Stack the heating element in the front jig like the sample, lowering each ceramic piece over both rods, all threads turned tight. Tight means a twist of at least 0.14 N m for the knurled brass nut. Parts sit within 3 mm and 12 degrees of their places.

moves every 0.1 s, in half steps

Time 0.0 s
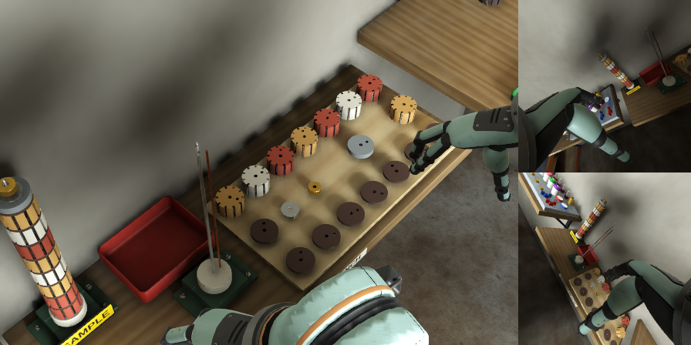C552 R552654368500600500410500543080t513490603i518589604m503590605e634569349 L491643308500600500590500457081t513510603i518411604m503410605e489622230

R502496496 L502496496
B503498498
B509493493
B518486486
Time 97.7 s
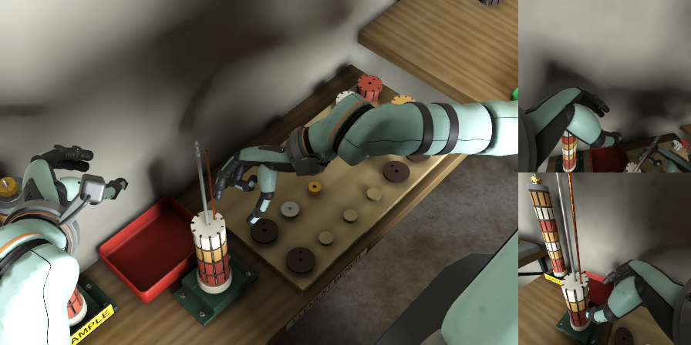C552 R489696390457577453427501568033t513508605i513571606m506536557e597679411 L455641361551557564578500437040t513487604i518435605m504434605e462667264

R586520555500516500500m500500505e594496506
R588524554500520500500e595494498
R588526554500520500500
R586526553500520500500
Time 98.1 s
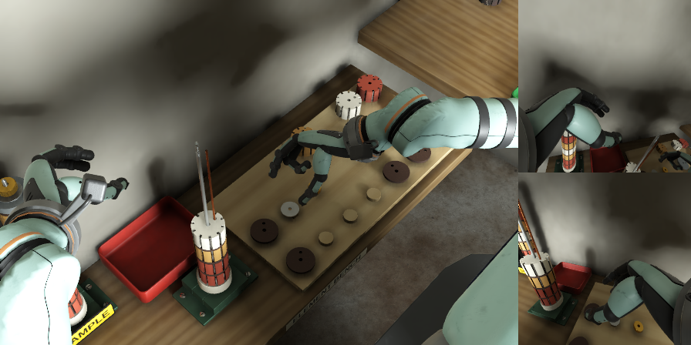C552 R506700402451576458435501576034t513507605i513571606m506536561e619678410 L455641361551557564578500437040t513487604i518435605m504434605e462667264

R586526551500520500500
R586526551500520500500m500500501
R586524553502520500500
R588526554502520500500
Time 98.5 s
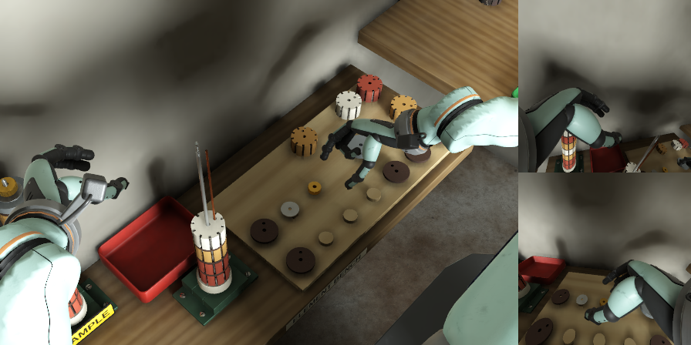C552 R527707416444576467449500586034t513507605i513571606m506536562e638674405 L455641362551557564578500437040t513487604i518435605m504434605e462667264

R586526553500520500500e567468478
R586526553500520500500
R586526551500520500500
R586526551502520500500
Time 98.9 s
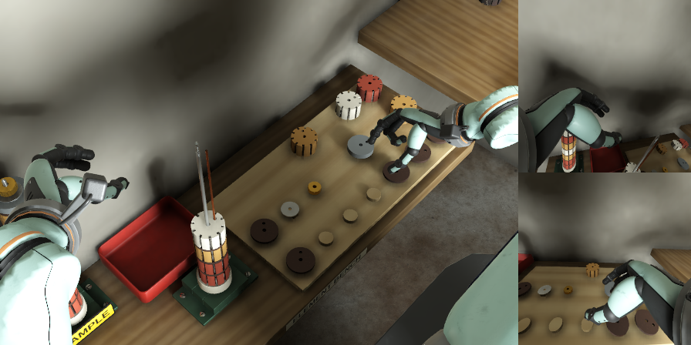C552 R547714428440576476463500593034t513507605i513571606m506536563e653667399 L455641362551557564578500437040t513487604i518435605m504434605e462667264

R586524551502520498500
R584524551500520498500
R576524548500518500500
R558516536502514500500
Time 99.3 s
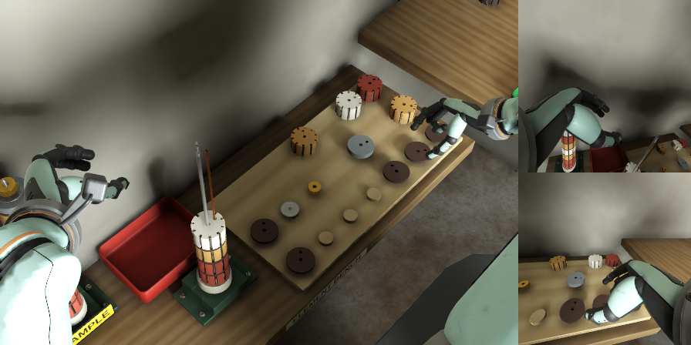C552 R563719439437576484475500597034t513507605i513571606m506536563e661662393 L455641362551557564578500437040t513487604i518435605m504434605e462667264

R538510521502510500500
R517504508
hold
hold
R500496498
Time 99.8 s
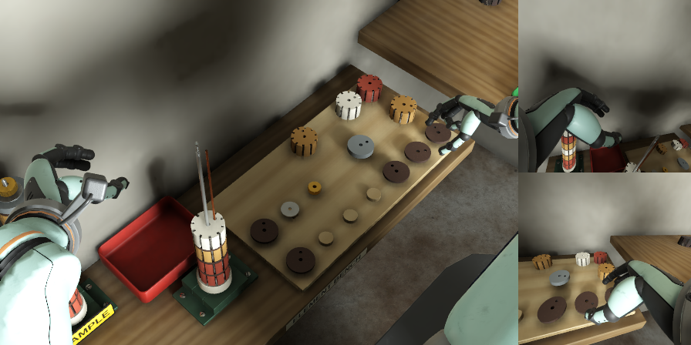C552 R570721443436576488481500598034t513507605i513571606m506536563e662661391 L455641362551557564578500437040t513487604i518435605m504434605e462667264

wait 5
R500498498
hold
hold
R486504496
R474514495
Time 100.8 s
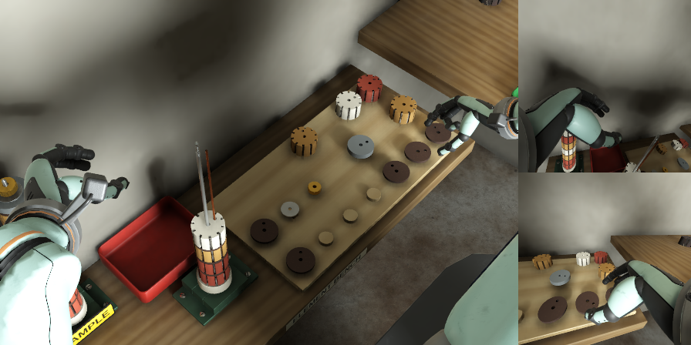C552 R570721443436576488481500598034t513507605i513571606m506536563e661663391 L455641362551557564578500437040t513487604i518435605m504434605e462667264

R472524494
R476532495
R486530496
R496520498
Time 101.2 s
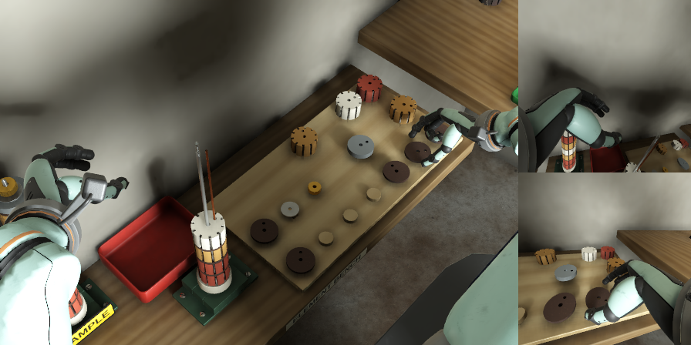C552 R564729442436576488481500598034t513507605i513571606m506536563e656669390 L455641362551557564578500437040t513487604i518435605m504434605e462667264

R502510498
hold
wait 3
Rt500503500i500498500
Rt500508500i500493500
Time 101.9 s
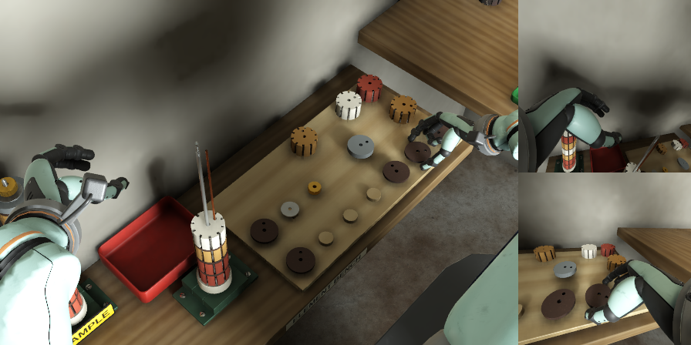C552 R564730442436576488481500598032t513508605i513571606m506536563e655670390 L455641362551557564578500437040t513487604i518435605m504434605e462667264

Rt500501500i500498500
Rt500506500i500495500m500500499
Rt500501500i500498500m499500500
Rt500504500i500495500
hold
Rt501509499i501490499m500500498
Rt501516497i501485497m501500497
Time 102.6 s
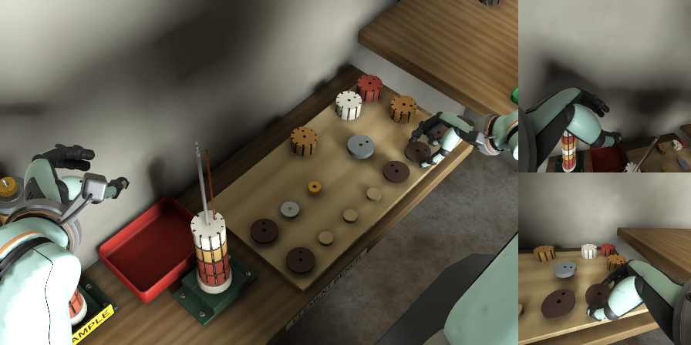C552 R564730442436576488481500598025t513513605i513565606m505536562e655670390 L455641362551557564578500437040t513487604i518435605m504434605e462667264

Rt501516497i501484497
R500492498t501518496i502482496m500500497
R500472498m500500497e511482511
R498446498500498500500e516470520
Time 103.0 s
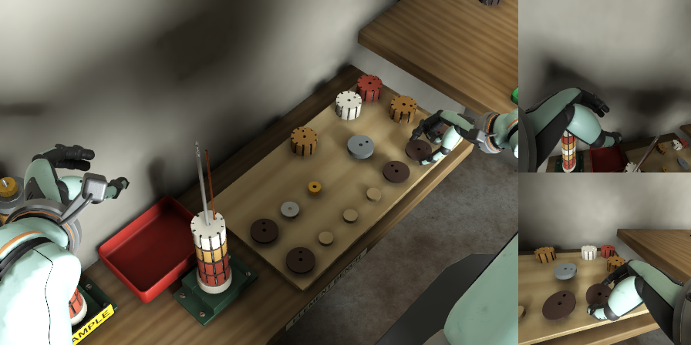C552 R564728442436576488481500598023t513514604i513564606m505536558e656668391 L455641362551557564578500437040t513487604i518435605m504434605e462667264

R483424488500492500500m500500497e516460530
R467412474500484500500
R450414463500476500500
R437422456500468500500t501517497m500500498
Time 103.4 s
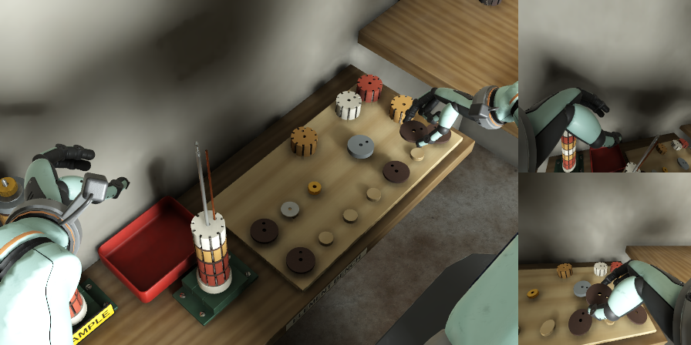C552 R558713438438577483473500596023t513514604i514564606m505537555e659659399 L455641362551557564578500437040t513487604i518435605m504434605e462667264

R431426453500466502500
R432428451500466502500
R432428451500466502500m500501499
R432428451498466502500
